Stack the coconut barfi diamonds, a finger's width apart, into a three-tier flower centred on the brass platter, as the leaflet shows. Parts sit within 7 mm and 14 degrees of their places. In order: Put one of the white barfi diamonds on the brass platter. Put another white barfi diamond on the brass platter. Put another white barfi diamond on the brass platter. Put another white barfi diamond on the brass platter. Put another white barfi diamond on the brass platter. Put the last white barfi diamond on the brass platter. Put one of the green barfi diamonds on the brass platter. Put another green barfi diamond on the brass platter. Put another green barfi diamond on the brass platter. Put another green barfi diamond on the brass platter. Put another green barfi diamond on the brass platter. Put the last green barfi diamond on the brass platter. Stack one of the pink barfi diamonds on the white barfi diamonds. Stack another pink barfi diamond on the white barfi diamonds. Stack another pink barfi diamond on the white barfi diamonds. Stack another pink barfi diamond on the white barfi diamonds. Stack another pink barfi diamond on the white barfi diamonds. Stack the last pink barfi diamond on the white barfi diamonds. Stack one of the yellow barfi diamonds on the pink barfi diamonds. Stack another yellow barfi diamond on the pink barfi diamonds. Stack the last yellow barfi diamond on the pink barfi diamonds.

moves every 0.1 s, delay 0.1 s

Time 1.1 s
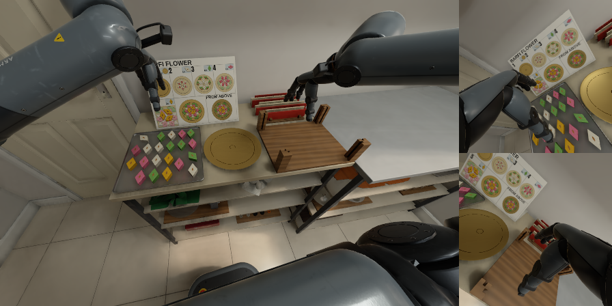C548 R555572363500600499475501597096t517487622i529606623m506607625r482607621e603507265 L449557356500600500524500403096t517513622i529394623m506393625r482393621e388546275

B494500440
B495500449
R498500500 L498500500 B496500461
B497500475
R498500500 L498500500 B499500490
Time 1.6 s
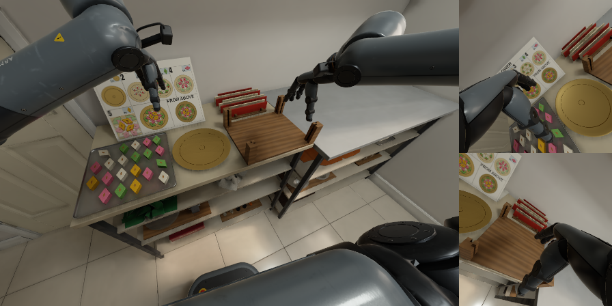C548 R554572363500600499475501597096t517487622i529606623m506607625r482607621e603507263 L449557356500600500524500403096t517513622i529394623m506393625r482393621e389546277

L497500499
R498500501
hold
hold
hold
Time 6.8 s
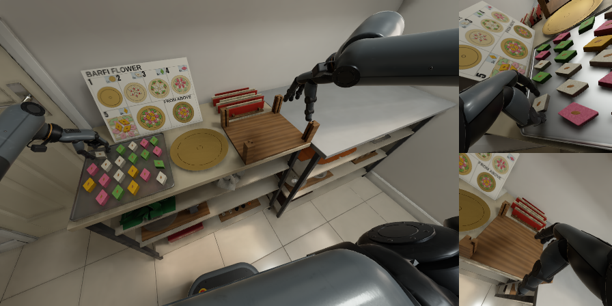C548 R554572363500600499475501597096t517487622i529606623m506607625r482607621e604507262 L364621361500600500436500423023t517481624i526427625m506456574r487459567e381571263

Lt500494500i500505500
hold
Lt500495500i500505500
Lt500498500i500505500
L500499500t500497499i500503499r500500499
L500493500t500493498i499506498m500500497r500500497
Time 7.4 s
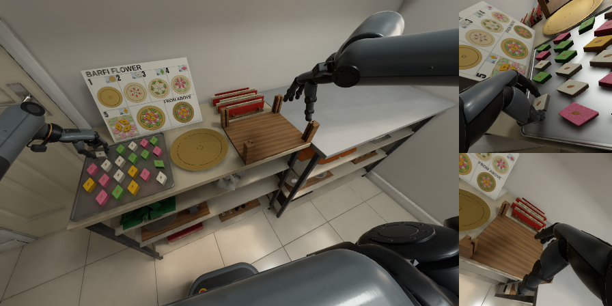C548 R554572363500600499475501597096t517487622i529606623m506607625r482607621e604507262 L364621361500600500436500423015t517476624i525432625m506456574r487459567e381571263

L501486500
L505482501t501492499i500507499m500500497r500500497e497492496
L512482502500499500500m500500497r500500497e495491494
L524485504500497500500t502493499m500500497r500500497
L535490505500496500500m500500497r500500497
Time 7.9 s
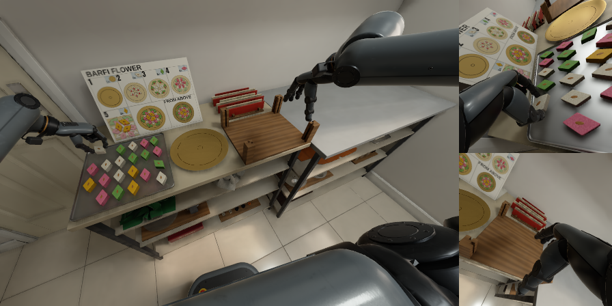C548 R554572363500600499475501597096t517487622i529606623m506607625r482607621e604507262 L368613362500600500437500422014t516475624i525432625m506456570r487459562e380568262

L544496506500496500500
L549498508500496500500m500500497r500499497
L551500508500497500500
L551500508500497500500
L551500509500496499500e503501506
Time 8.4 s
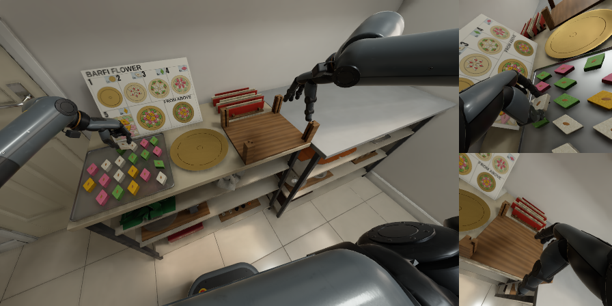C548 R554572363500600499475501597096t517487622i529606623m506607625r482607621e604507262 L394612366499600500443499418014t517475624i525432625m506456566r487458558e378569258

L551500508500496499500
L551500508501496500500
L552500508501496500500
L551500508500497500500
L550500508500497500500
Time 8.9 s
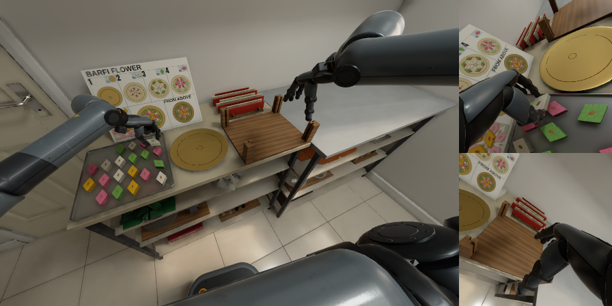C548 R554572363500600499475501597096t517487622i529606623m506607625r482607621e604507262 L422611370500600500449500414014t517475624i525432625m506456566r487458558e381571264

L550500508500496500500
L550500508500496500500
L545503507501496500500
L539508506501496500500
L528512504
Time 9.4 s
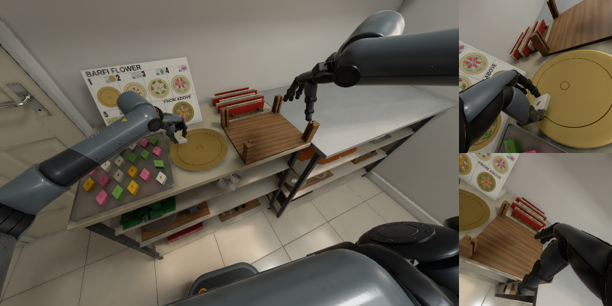C548 R554572363500600499475501597096t517487622i529606623m506607625r482607621e604507262 L449613374500600500456500410014t517475624i525432625m506456566r487458558e390575275

L515514502500498500500
L506511500
L502506500
hold
L500501500
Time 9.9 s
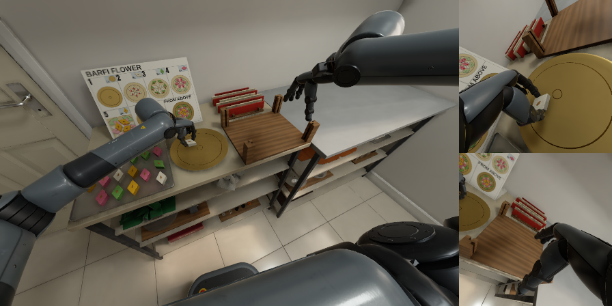C548 R554572363500600499475501597096t517487622i529606623m506607625r482607621e604507262 L455618375500600500458500409014t517475624i525432625m506456566r487458558e395579278

hold
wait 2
L499500498500498500500
L499501496500497500500
L499503497e497499497
L499505499
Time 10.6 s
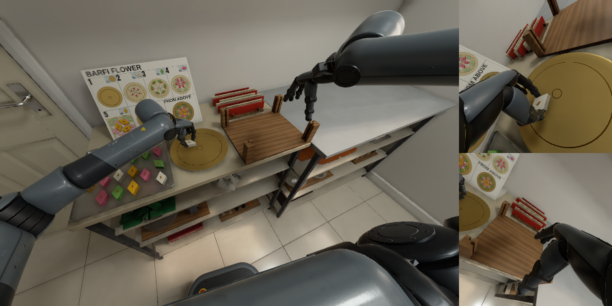C548 R554572363500600499475501597096t517487622i529606623m506607625r482607621e604507262 L455618374500600500460500408014t517475624i525432625m506456566r487458558e395579277

L500505500
L500506500
L500504500
hold
L500500499
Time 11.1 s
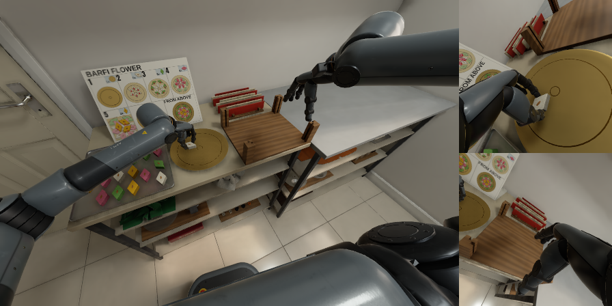C548 R554572363500600499475501597096t517487622i529606623m506607625r482607621e604507262 L455621374500600500461500408014t517475624i525432625m506456566r487458558e395580277

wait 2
Lt501497499i500504499
Lt500499500i500501500
Lt500501500i500499500
L500499500t500501500i500498500
L500497500t500502500i500497500
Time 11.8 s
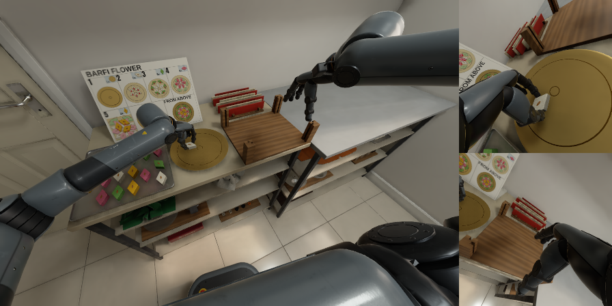C548 R554572363500600499475501597096t517487622i529606623m506607625r482607621e604507262 L455621374500600500461500408016t516476624i525431625m506456566r487458558e395580277

L500494500t500503500i500497500
L498487500t500508500i501493500m500500503r500501503
L494482498t500509500i501491500m500500506r500501505
L477482492m500500506r500501506
L460485486500501500500m500500505r500500505
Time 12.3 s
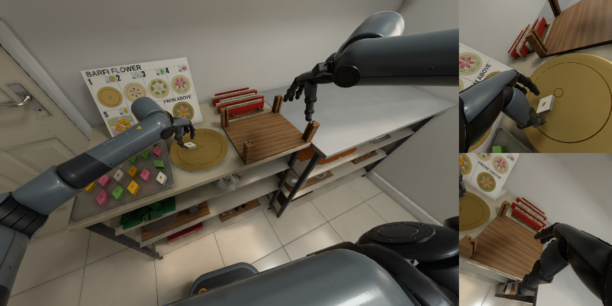C548 R554572363500600499475501597096t517487622i529606623m506607625r482607621e604507262 L453615373500600500460500408029t516484624i526422625m506456570r487459562e393578276

L450491483m500500503
L447497482500501500500m500500502r500500502
L447500482
L448499482499502500500m500500501e480486469
L448499482e483485470
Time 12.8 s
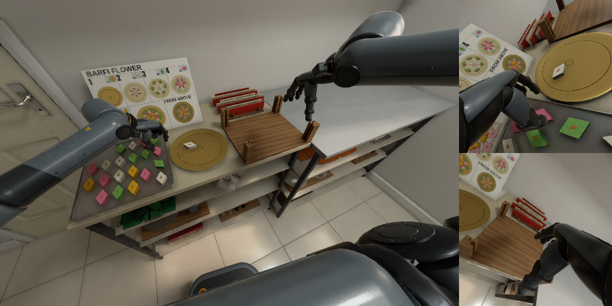C548 R554572363500600499475501597096t517487622i529606623m506607625r482607621e604507262 L428612365500600501459500409032t516487624i527420625m506456574r487460566e381573261

L447500482500501500500e486487471
L447501482500501500500
L448502483499501500500
L457505486499501500500
L466509489
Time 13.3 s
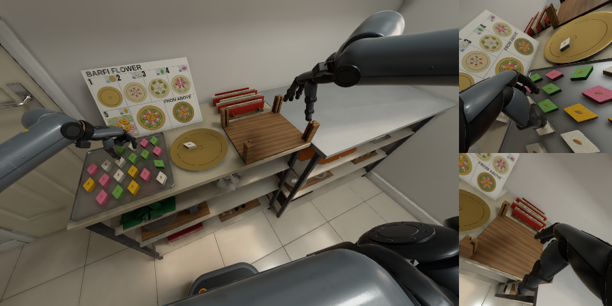C548 R554572363500600499475501597096t517487622i529606623m506607625r482607621e604507262 L396612355500600500457500410032t516487624i527420625m506456575r487460566e373566246

L480509493
L493507497500500500500
hold
L500501500
hold
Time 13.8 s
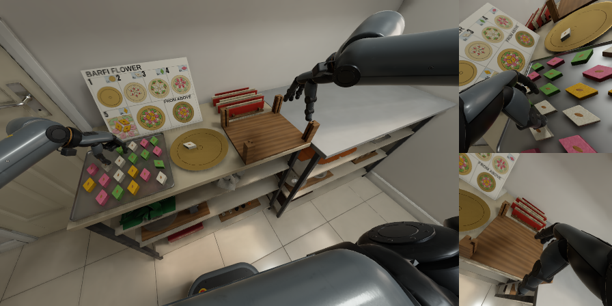C548 R554572363500600499475501597096t517487622i529606623m506607625r482607621e604507262 L389616352500600500456500410032t516487624i527420625m506456575r487460566e372566242

hold
L500503499t501497500i500503500
L500507499500499500500t500495500i499505500
L500510499i499505500
L500511499t500496500i499506500
L499508500t500496500i499507500
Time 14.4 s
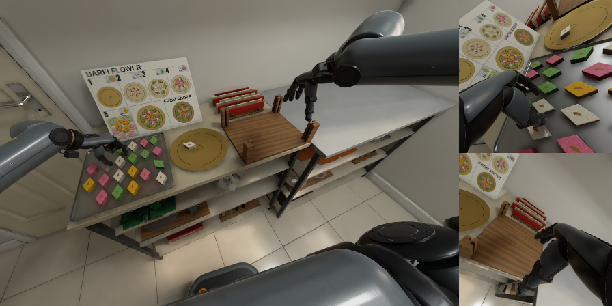C548 R554572363500600499475501597096t517487622i529606623m506607625r482607621e604507262 L389619352500600500457500410026t517483624i526424625m506456575r487460566e372567242

L500505500t500496500i499507500
Lt500496500i499507500
Lt500496500i499507500
Lt500495500i499507500
L500499500t501497499i500505498
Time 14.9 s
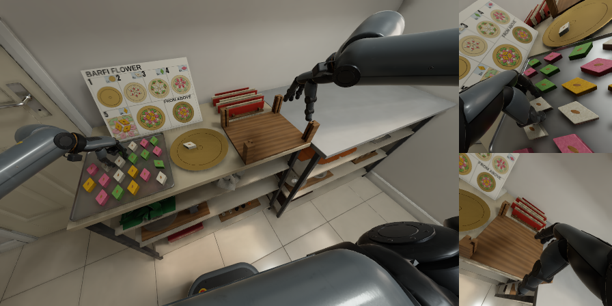C548 R554572363500600499475501597096t517487622i529606623m506607625r482607621e604507262 L389621352500600500457500410017t517478624i525434626m506456575r487460566e373568241

L500493500t501493498i499508497m500500497r500500498
L501486501r500500497
L505481501500504500500t501491499i499508498m500500497
L513481502500508500500m500500497r500500497
L525485504499513500500
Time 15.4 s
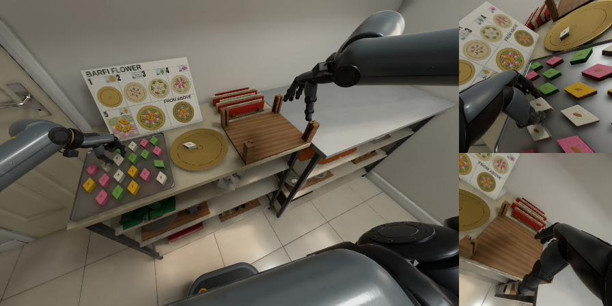C548 R554572363500600499475501597096t517487622i529606623m506607625r482607621e604507262 L390616352500600500455500411015t516478623i525436625m506456572r487460564e373566242

L537489507500518500500m500500497r500500497
L546495509500519500500e507504523
L551499509499519500500m500500497r500500497
L553499509500519500500
L554499509500519499500
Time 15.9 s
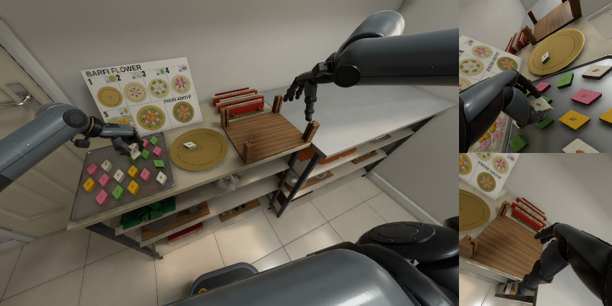C548 R554572363500600499475501597096t517487622i529606623m506607625r482607621e604507262 L411611356499600500429499430015t516478624i525435625m506456568r487460560e376568253

L555499509500519499500m500499498r500499499
L554500509500519500500
L554500510500519500500
L553500509500519500500
L548502508500519499500e527500532
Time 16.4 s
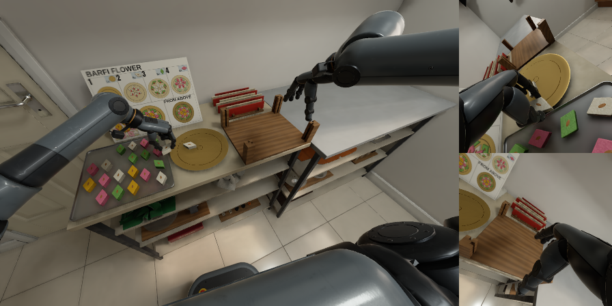C548 R554572363500600499475501597096t517487622i529606623m506607625r482607621e604507262 L441611361500600500408500460016t516478624i525435625m506455565r487459558e387573271

L542505507500519499500
L529508505500515500500
L517510502500510500500
L507509501501505500500
L501505500501502500500
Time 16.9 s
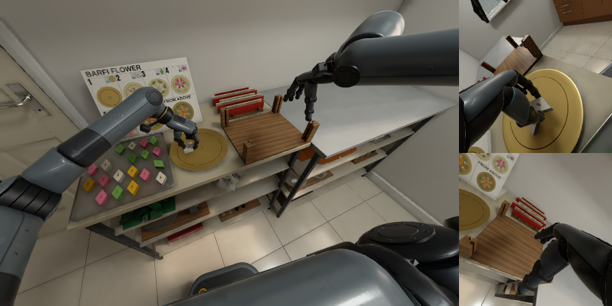C548 R554572363500600499475501597096t517487622i529606623m506607625r482607621e604507262 L460615363500600499401500489016t516477624i525435625m506455565r487459558e399574284

hold
L500500500
hold
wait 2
L500502500500498500500
L500504500500497500500
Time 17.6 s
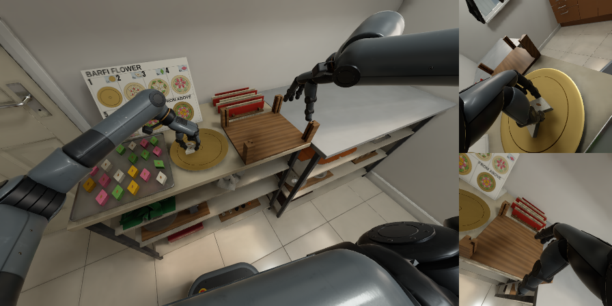C548 R554572363500600499475501597096t517487622i529606623m506607625r482607621e604507262 L461616364500600500400500491016t516477624i525435625m506455565r487459558e400575284

L500505500
L500505500
L500506500
L500506500
L500506500
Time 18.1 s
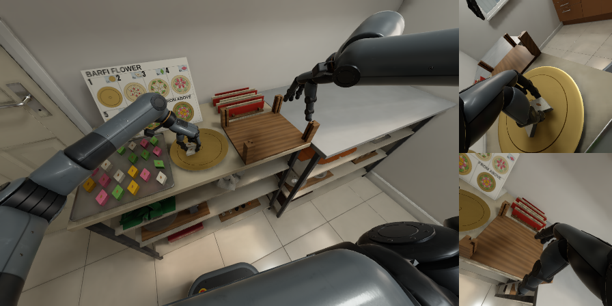C548 R554572363500600499475501597096t517487622i529606623m506607625r482607621e604507262 L461619364500600500401500489016t516477624i525435625m506455565r487459558e400576284

L500505500t503492499r500499500
L500504500
hold
hold
hold
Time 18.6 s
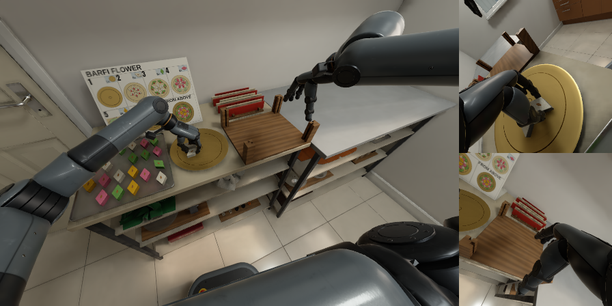C548 R554572363500600499475501597096t517487622i529606623m506607625r482607621e604507262 L461621364500600500401500489016t517478624i525435625m506455565r487458558e400577283

Lt501496499i500504499
Lt499500500i500501500
L500499500t500501500i500499500
Lt500501500i500498500
L500497500t500502500i500498500
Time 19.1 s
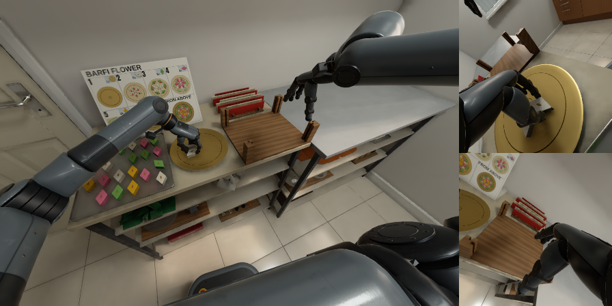C548 R554572363500600499475501597096t517487622i529606623m506607625r482607621e604507262 L461621364500600500401500489018t517479624i525434626m506455565r487458558e400577283

L500494500t500503500i500497500
L499489499t500507500i501491500m500501504r500501503
L497484496t500509500i501488500m500501507r500501505
L489482484t500506499m500501507r500502506
L479484471t500502499m500500505r500501505
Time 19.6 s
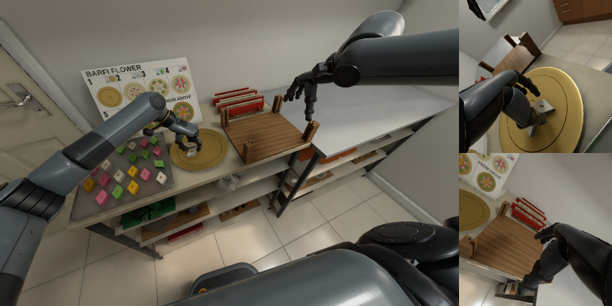C548 R554572363500600499475501597096t517487622i529606623m506607625r482607621e604507262 L460616363500600500401500489028t517486624i526425626m506456569r487459561e399575283

L472490462t500499500m500500503e467496467
L469496458499501500500i500500499m500500502r500500502e467494462
L469500458
L471503460m500500501r500500501
L475507466499501500500
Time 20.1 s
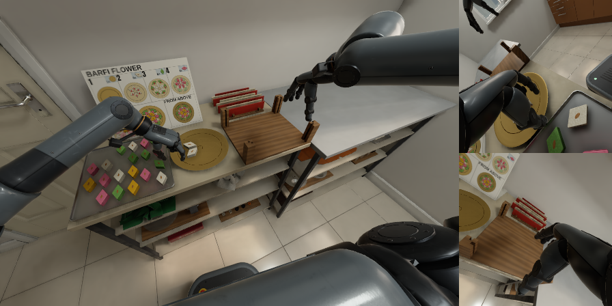C548 R554572363500600499475501597096t517487622i529606623m506607625r482607621e604507262 L446612344500600501401500489032t517487624i526421625m506456574r487460566e383573265

L481509475
L489509486
L496507495
hold
hold
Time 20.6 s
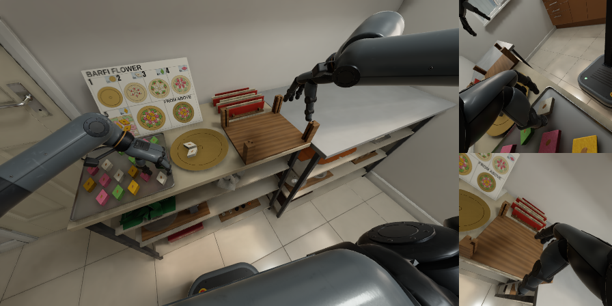C548 R554572363500600499475501597096t517487622i529606623m506607625r482607621e604507262 L437616333500600500401500490032t517487624i526421625m506456575r487460567e377572252

hold
hold
L500504499t500495500i499505501
L500508499500501499500
L501510499i499505500
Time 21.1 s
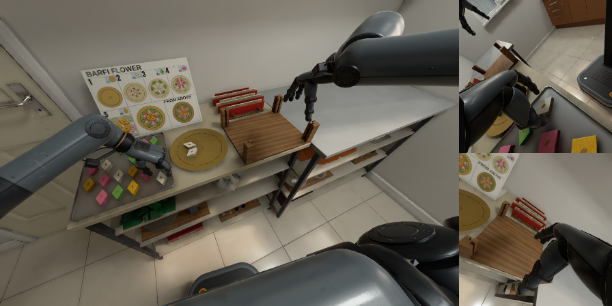C548 R554572363500600499475501597096t517487622i529606623m506607625r482607621e604507262 L437617332500600500400500490028t517485624i526423625m506456575r487460567e377573252

L500510499t500496500i499507500
L500508500t500496500i499507500
L500505500t500496500i499506500
Lt500495500i499507500
Lt500495500i499507500
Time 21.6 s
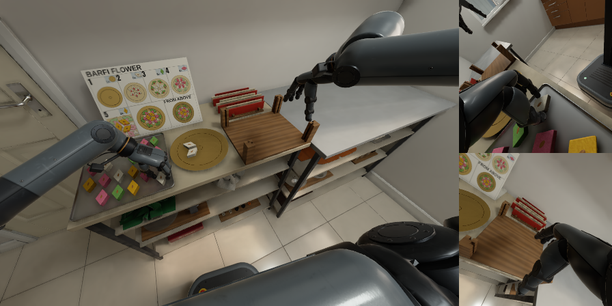C548 R554572363500600499475501597096t517487622i529606623m506607625r482607621e604507262 L437621332501600500400501491018t517479624i525432625m506456575r487460567e377575252

Lt500499499i500503499
Lt501495499i500506498m500500499r500500499
L500494500t501492498i499507497m500500497r500500497
L500487501
L502482505m500500497r500500497
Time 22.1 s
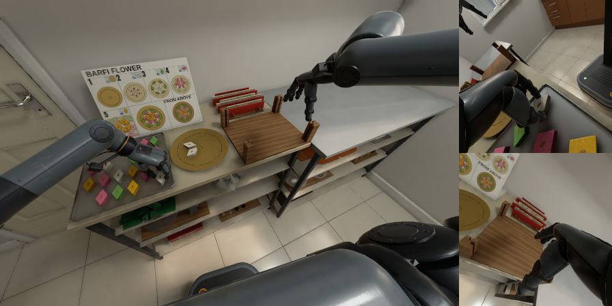C548 R554572363500600499475501597096t517487622i529606623m506607625r482607621e604507262 L437619332500600500400500491015t516478623i525435625m506456573r487460565e377574252

L506481511i499507498m500500497r500500497
L511485522m500500497r500500497
L516490532
L520495540m500500497r500499497
L522498544
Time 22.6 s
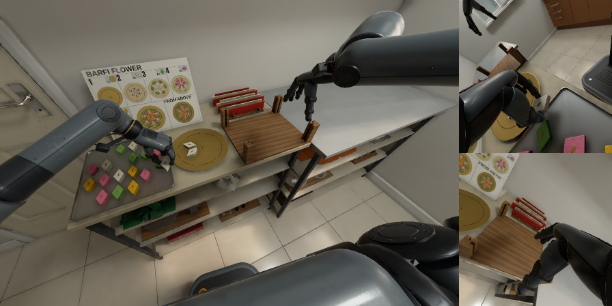C548 R554572363500600499475501597096t517487622i529606623m506607625r482607621e604507262 L443612344501600500400501491015t516477623i525435625m506456569r487460561e381573262

L523500546
L523500546m500499498r500499499
L523499546
L523500546
L520502542
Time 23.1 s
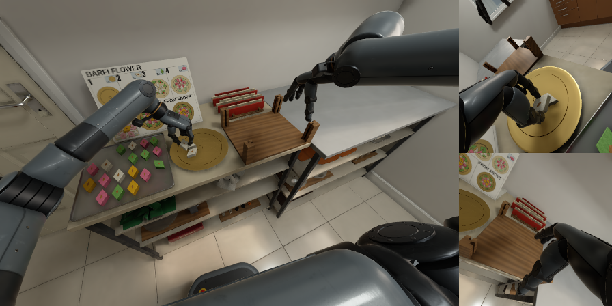C548 R554572363500600499475501597096t517487622i529606623m506607625r482607621e604507262 L456611369501600499400501491015t516477623i525435625m506455565r487458558e400572285

L517506535
L512509524
L507510514
L503508507
L500505503
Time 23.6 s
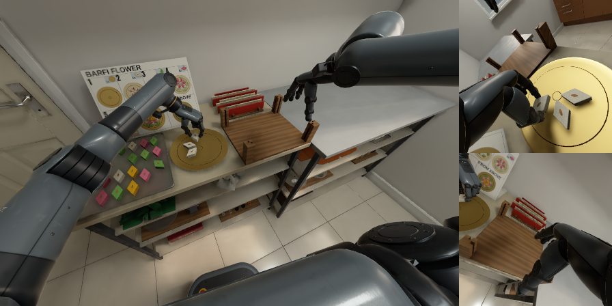C548 R554572363500600499475501597096t517487622i529606623m506607625r482607621e604507262 L463615382500600499400500491015t516477623i525435625m506455565r487458558e421567297

hold
hold
hold
L500501500500499500500
L500503502500497500500
L500505502
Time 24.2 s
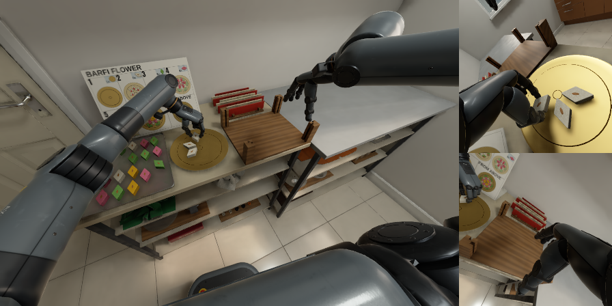C548 R554572363500600499475501597096t517487622i529606623m506607625r482607621e604507262 L463616383500600500400500490015t516477623i525435625m506455565r487458558e422567298

L500505501
L501505500
L501505500
L500506500
L499506500
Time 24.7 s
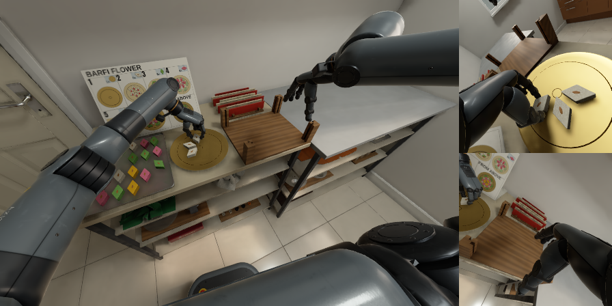C548 R554572363500600499475501597096t517487622i529606623m506607625r482607621e604507262 L463619384500600500401500488015t516477623i525435625m506455565r487458558e423569298

L499505500
L500503499
hold
L500501500500499500500t502493499
hold
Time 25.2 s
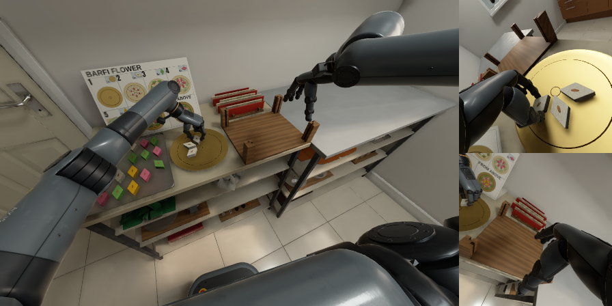C548 R554572363500600499475501597096t517487622i529606623m506607625r482607621e604507262 L463621384500600500401500488015t516477623i525435625m506455565r487458558e424569298

hold
Lt501496499i499504499
Lt499500500i500501500
Lt500501500i500499500
L500500500t500502500i500498500
L500498500t500502500i500498500
L499494500t500503500i500497500
L498487499t501508500i501490500m500501504r500501503e493492500
L495481497500499500500t501508500i501488500m500500506r500501505
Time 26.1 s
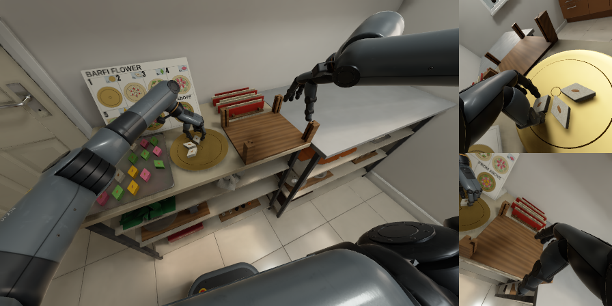C548 R554572363500600499475501597096t517487622i529606623m506607625r482607621e604507262 L463620384500600500401500487020t516480623i525432625m506455565r487458558e423569297

L478480491500493500500t501505500i501491500m500501507r500501505
L461485483500487500500m500500505r500501505
L452491478500483500500m500500503r500501504
L450497477500483500500m500500502
L450499477500483500500
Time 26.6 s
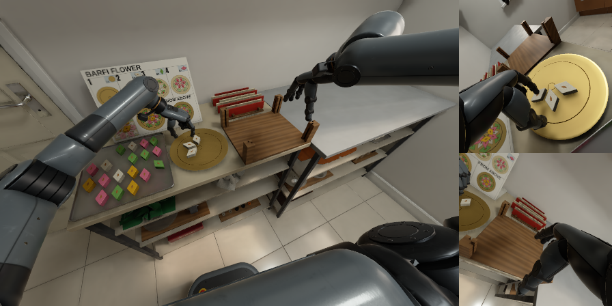C548 R554572363500600499475501597096t517487622i529606623m506607625r482607621e604507262 L448612378500600500404500470032t517488623i526421625m506456573r487460565e403570287

L451499478499483499500e463500462
L450500478499483499500e467496462
L450500478500483500500
L450500478500483500500
L451500478499483500500
